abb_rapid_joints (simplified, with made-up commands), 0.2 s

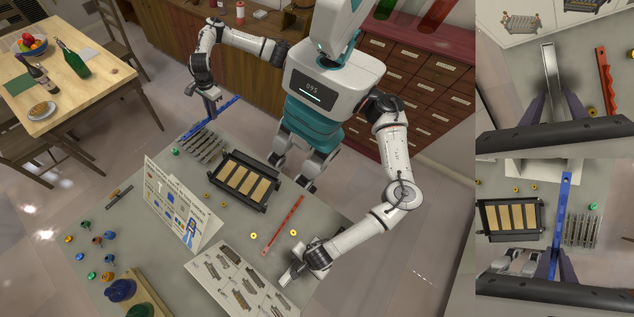R joints 117 56 -101 103 107 -98 -137, 438 -286 314, 0 0 -100, 6 -100 0, 19. L joints 81 43 -106 58 -84 68 14, 562 391 33, 0 0 -100, -1 -100 0, 51. Torso joints 398. Base. Camera 755 276 986, -31 -40 -86, -73 68 -5
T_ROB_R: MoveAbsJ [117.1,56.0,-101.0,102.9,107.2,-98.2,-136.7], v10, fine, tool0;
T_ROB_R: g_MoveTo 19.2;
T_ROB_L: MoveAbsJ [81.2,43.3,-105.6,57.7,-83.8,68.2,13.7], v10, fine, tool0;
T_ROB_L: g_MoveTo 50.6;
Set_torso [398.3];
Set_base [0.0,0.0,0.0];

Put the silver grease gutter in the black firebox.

T_ROB_R: MoveAbsJ [117.2,55.9,-100.9,102.8,107.3,-98.4,-136.7], v10, fine, tool0;
T_ROB_R: g_MoveTo 0.3;
T_ROB_L: MoveAbsJ [81.7,42.9,-107.4,57.5,-82.6,67.1,13.6], v40, fine, tool0;
